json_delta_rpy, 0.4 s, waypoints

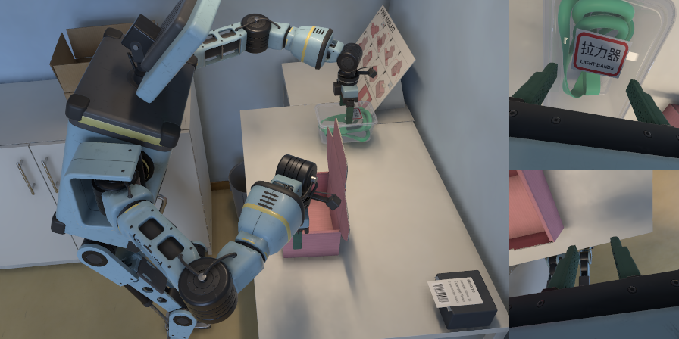R 446 -238 230, 0 0 -100, 8 -100 0, 44. L 625 380 136, 1 -1 -100, 10 -99 1, 95. Base. Camera 429 -1000 1172, -7 72 -69, 100 4 -5

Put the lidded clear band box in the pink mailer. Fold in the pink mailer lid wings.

{"right": {"position": {"x": -0.7, "y": -0.2, "z": 0.4}, "rotation": {"roll": 0.0, "pitch": -0.1, "yaw": 0.0}}, "left": {"position": {"x": -36.9, "y": -10.3, "z": 83.0}, "rotation": {"roll": 0.0, "pitch": -0.2, "yaw": -16.9}, "grip": 1.00}, "base": {"forward": 0.1, "left": 0.0, "turn_left": 0.0}}
